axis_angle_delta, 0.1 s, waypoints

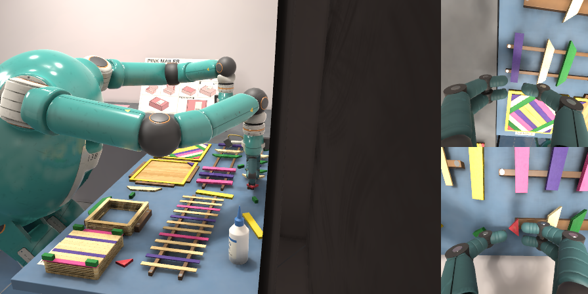R 620 -113 828, 1 1 -100, 12 99 1, 21, tips 0 -20 130, 12 18 131, -12 18 131. L 549 241 871, 0 0 -100, -14 -99 0, 20, tips 0 19 129, 12 -18 131, -12 -18 131. Base. Camera 522 -1040 1272, 1 94 -34, 100 -1 0

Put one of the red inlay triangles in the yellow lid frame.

right position: -0.1 -0.1 -1.5; rotation: 0.10 0.13 -0.99 0.4; gripper: 2.1; thumb: 0.0 0.0 0.0; index: 0.0 0.0 0.0; middle: 0.0 0.0 0.0
left position: -0.1 0.1 0.0; rotation: 0.16 -0.96 0.21 0.7; thumb: 0.0 0.1 0.0; index: 0.0 0.0 0.0; middle: 0.0 0.0 0.0
base: 0.0 0.0 0.0
